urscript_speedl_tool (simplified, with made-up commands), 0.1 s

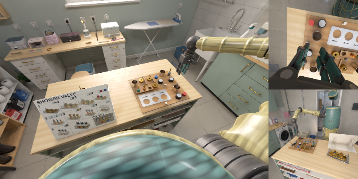R 387 548 654, 0 100 -2, -98 -1 -20, 34. Base. Head -16 50. Camera 1615, 0 77 64, 100 0 0

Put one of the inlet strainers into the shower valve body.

speedl(in_tool([-0.013, -0.074, 0.197, 0.00, 0.00, 0.00]), a=5)
rq_move(177)
set_base([0.000, 0.000, 0.00])
set_head([0.00, 0.00])
